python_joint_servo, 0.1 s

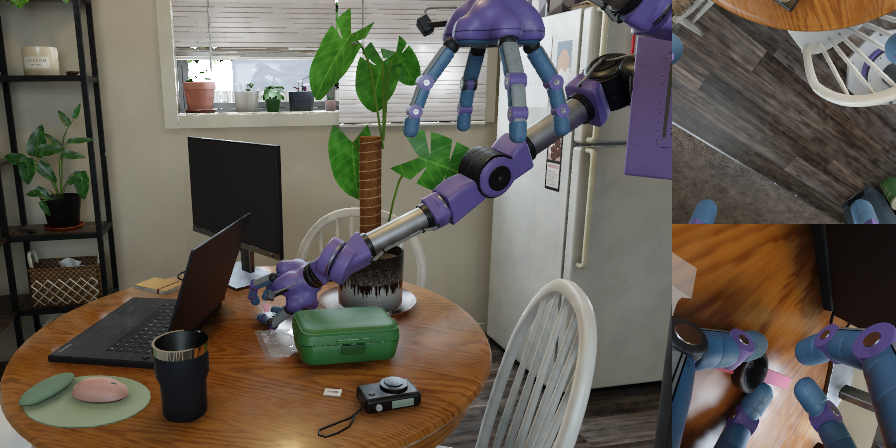R joints 51 17 15 -37 -57 150, 751 -686 793, 27 -79 -56, -54 -60 59, 38, tips 0 -32 178, 26 0 175, 0 26 175, -32 4 178. L joints 98 -23 15 125 146 -155, 724 -45 1252, 0 -1 -100, -50 -86 0, 195, tips 0 110 179, 110 0 179, 0 -110 179, -110 0 179. Camera 1389 515 1299, -56 -80 -22, -81 58 -1
right.servo_j([0.898, 0.289, 0.266, -0.648, -0.995, 2.624])
right.gripper.move(0.038)
right.move_thumb(0.000, -0.032, 0.178)
right.move_index(0.026, 0.000, 0.175)
right.move_middle(0.000, 0.026, 0.175)
right.move_ring(-0.032, 0.004, 0.178)
left.servo_j([1.714, -0.404, 0.258, 2.180, 2.554, -2.699])
left.gripper.move(0.195)
left.move_thumb(0.000, 0.110, 0.179)
left.move_index(0.110, 0.000, 0.179)
left.move_middle(0.000, -0.110, 0.179)
left.move_ring(-0.110, 0.000, 0.179)

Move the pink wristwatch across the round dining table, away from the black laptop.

right.servo_j([0.849, 0.289, 0.344, -0.652, -1.026, 2.644])
right.gripper.move(0.024)
right.move_thumb(0.000, -0.027, 0.176)
right.move_index(0.025, 0.000, 0.175)
right.move_ring(-0.024, -0.003, 0.175)
left.servo_j([1.719, -0.404, 0.250, 2.189, 2.545, -2.692])
